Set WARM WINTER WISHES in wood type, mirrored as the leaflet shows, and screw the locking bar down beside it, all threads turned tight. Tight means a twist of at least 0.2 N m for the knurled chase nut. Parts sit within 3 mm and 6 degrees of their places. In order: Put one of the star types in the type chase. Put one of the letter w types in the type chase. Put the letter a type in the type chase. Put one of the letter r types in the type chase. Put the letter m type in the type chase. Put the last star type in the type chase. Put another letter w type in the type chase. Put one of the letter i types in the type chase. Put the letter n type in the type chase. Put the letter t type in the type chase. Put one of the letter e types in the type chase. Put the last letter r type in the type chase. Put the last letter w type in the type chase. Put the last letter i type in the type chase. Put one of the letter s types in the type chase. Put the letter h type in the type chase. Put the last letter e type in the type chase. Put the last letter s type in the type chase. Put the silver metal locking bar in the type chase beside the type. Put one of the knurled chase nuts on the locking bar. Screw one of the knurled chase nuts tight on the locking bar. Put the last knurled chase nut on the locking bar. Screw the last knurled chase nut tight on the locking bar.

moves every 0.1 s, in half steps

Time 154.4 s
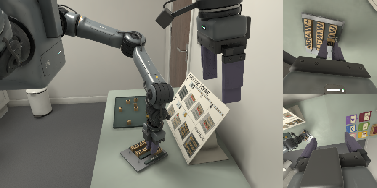C527 R535542344515599499504499400094e454468318 L507660433492599511557514419021e490553484

L498518500
L500520500
L500518498
L502512498
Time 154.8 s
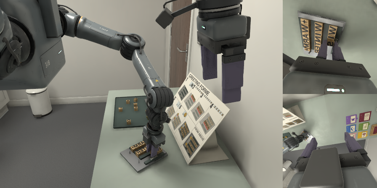C527 R535542344515599499504499400094e454468318 L507664433492599511558514419021e489556483

L502506496500500498500
L502506498494500494500
L502508500485500491500
L502508502483500489500
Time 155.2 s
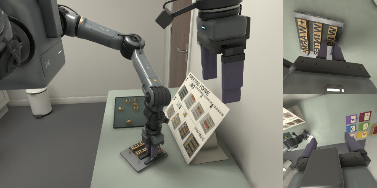C527 R535542344515599500504499400094e454468318 L507665434497600505558506419021e489557487

L502508502487500491500
L500506502494500494500
L500502500
hold
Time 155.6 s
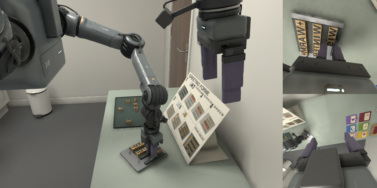C527 R535542344515599500504499400094e454468318 L507666434500600500558500419021e488557493

hold
L500500500500500500510
L500500500500500500507
hold
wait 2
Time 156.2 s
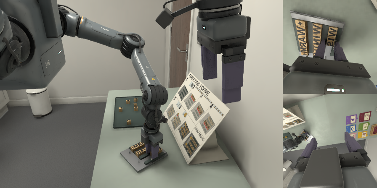C527 R535542344515599499504499400094e454468318 L507666434500600500558500419031e488557493

hold
hold
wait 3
L500492500
L500480502500502500506
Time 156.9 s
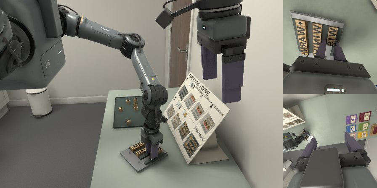C527 R535542344515599499504499400094e454468318 L507665434500600500558500419028e488557493

L499466512500508500500
L496458528500516500500
L490466561500530500500
L484478591500542502500
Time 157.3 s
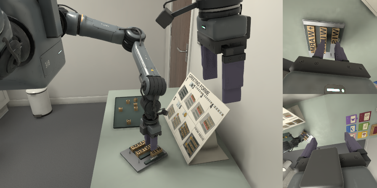C527 R535542344515599499504499400094e454468318 L506658441501600500547500411034e489551502

L479490614500554502500e488458597
L478498620500564500500e480456597
L476500622500570500500e472460594
L476500622500576502500e464464593
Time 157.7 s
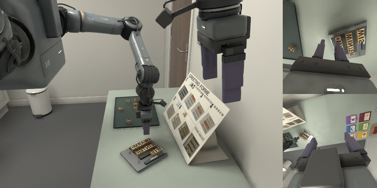C527 R535542344515599500504499400094e454468318 L501656467501600500501500400034e485541524

L478500624500578502500e448480600
L478500624500580500500e431496605
L476500624500582500500e420502599
L478500622500580500500e419494587
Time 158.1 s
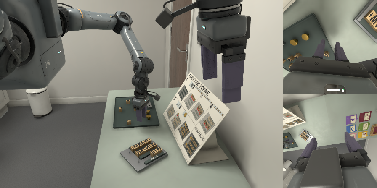C527 R535542344515599500504499400094e454468318 L496656495500600500443500418034e471539546

L478502622500578500500e417492577
L478500622500574500500e410498570
L477500614500566500500e417498555
L481502605500556500500
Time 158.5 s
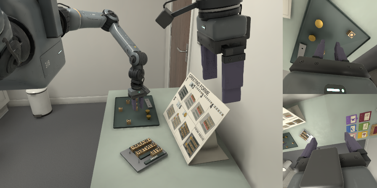C527 R535542344515599500504499400094e454468318 L491656522500600500408500460034e451538562

L486508589500546500500
L489512571500536500500e459506519
L491518551502526500500
L492522537502516500500
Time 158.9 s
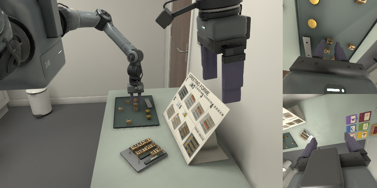C527 R535542344515599500504499400094e454468318 L488659538500600500401500487034e442538566

L497522518500510500500
L498518506500506500500
L500512502
L502506500
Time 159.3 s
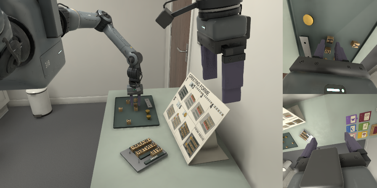C527 R535542344515599499504499400094e454468318 L487663541500600500400500493034e443539566

hold
hold
hold
L500506500
L500514500
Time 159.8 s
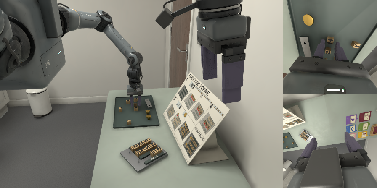C527 R535542344515599499504499400094e454468318 L488664541500600500400500493034e443539566

L500520500
L502520500500500500481
L502514500
L500510500
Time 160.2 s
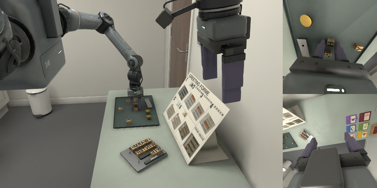C527 R535542344515599499504499400094e454468318 L488668541500600500400500493034e445541564

hold
hold
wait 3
L500500500500500500491
hold
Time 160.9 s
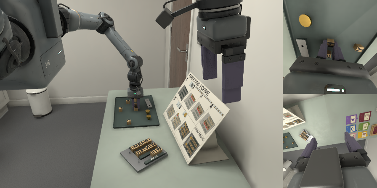C527 R535542344515599499504499400094e454468318 L488668541500600500400500493021e445542564

hold
L500492500
L500480500
L500462500500498500500
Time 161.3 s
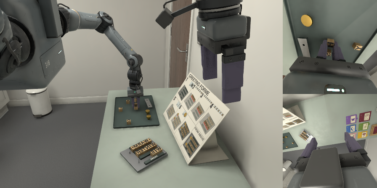C527 R535542344515599499504499400094e454468318 L488666541500600500400500493021e444541565

L502450494500494500500
L504452470500484500500
L508464439500472498500
L514478409500460498500
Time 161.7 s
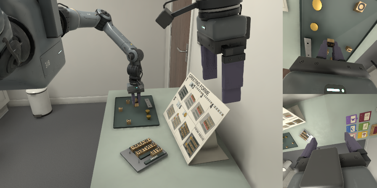C527 R535542344515599500504499400094e454468318 L489655531502600500403502476021e442538566

L517488391502448498500e562510468
L518494381502438498500
L520496380502434496500
L516498381502430496500
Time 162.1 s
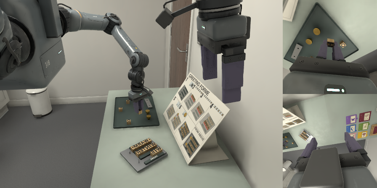C527 R535542344515599499504499400094e454468318 L493654505503600503425504435021e457542557

L516498381504426496500
L518498381504424498500
L518498381504422498500e578530399
L516496381506422500500
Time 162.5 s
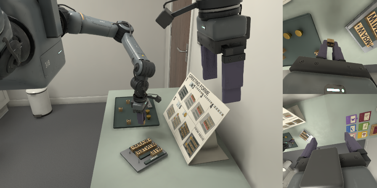C527 R535542344515599499504499400094e454468318 L497654478502600508473508404021e474550538

L516496381506424500500e568510379
L514498381504428500500e566484370
L517496385504432500500e556476366
L515496391504438500500e538482375
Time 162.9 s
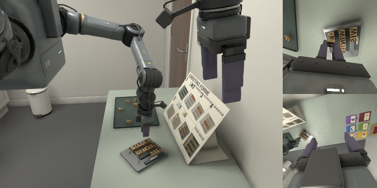C527 R535542344515599499504499400094e454468318 L500653455497599511520511403021e488549510

L514500401504448500500e519498393
L513504417502460500500e505514416
L508512431500470502500e498520432
L505518452500478500500
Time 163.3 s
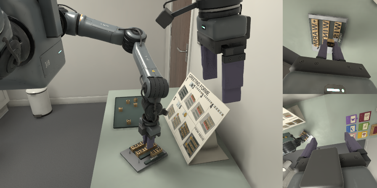C527 R535542344515599499504499400094e454468318 L503655434493599511552514416021e491550489

L504522468500484500500
L503520484500492500500
L502516494500496500500
L500512500
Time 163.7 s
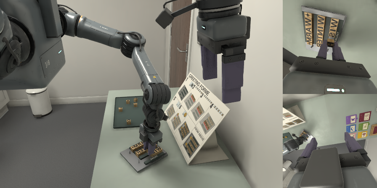C527 R535542344515599499504499400094e454468318 L504658431492599511557514419021e489554484

L500506500
L500502500
hold
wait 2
L502510502
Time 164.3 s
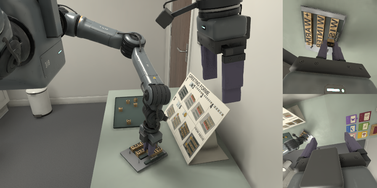C527 R535542344515599499504499400094e454468318 L503659431492599511557514419021e489554483

L502520502
L500522500
L500516498
L502510498
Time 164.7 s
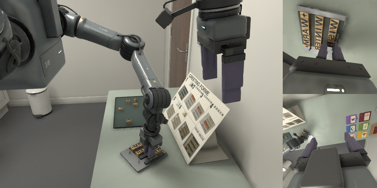C527 R535542344515599499504499400094e454468318 L504663431492599511557514419021e488557482

L504506498500500498500
L502506500494500494500
L500510500485500491500
L500510502483500489500
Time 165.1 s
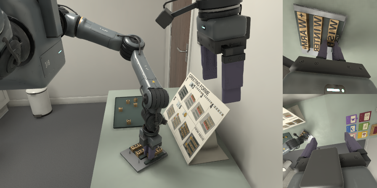C527 R535542344515599500504499400094e454468318 L504665431496600506558507419021e488557487

L500508502487500491500
L500504500494500494500
hold
hold
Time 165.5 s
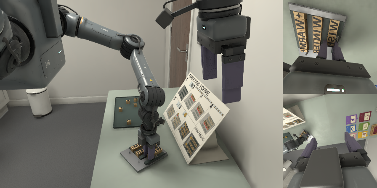C527 R535542344515599500504499400094e454468318 L504666432500600500558500419021e488558492

L500500500500500500510
L500500500500500500507
hold
hold
hold
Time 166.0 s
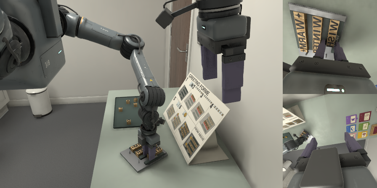C527 R535542344515599499504499400094e454468318 L504666431500600500558500419031e488558492

hold
hold
hold
L500492500
L500480502500500500506
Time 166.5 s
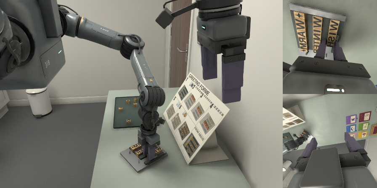C527 R535542344515599499504499400094e454468318 L504666431500600500558500419028e488558492

L499466514500504500500
L496458530500508500500
L492466565500514500500
L488478595500520502500
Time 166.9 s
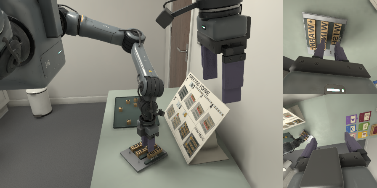C527 R535542344515599499504499400094e454468318 L503658439501600500553500415034e489552502

L483490615500524502500e485468603
L484498619500528500500e477466604
L482500623500532500500
L482500623500534500500
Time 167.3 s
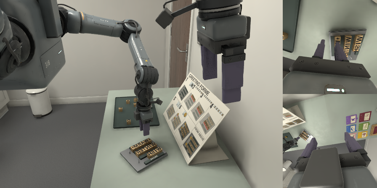C527 R535542344515599500504499400094e454468318 L500656462501600500536500407034e484545525

L484500623500534500500
L484500623500536502500
L484500623500536502500
L482500621500538500500e427486581
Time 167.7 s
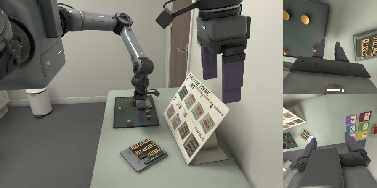C527 R535542344515599500504499400094e454468318 L496656493500600500507500400034e471540545

L482500623500538500500e419490577
L482500623500538500500e416494568
L484500623500538500500
L484500623500536500500e423492547
